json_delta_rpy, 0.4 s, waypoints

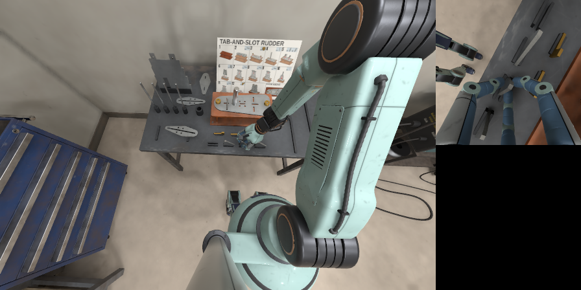R 329 96 796, -6 34 -94, 100 1 -6, 16, tips 0 -16 147, 14 8 147, -14 8 146. Base. Camera 29 213 1500, 37 2 -93, 5 -100 0

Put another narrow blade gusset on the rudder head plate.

{"arm": {"position": {"x": 0.0, "y": 0.0, "z": 0.1}, "grip": 0.05, "thumb": {"thumb_x": 0.0, "thumb_y": 2.8, "thumb_z": -0.7}, "index": {"index_x": -5.6, "index_y": -3.5, "index_z": 0.2}, "middle": {"middle_x": 1.8, "middle_y": -1.2, "middle_z": 0.4}}, "base": {"forward": 0.2, "left": -0.1, "turn_left": 0.0}}
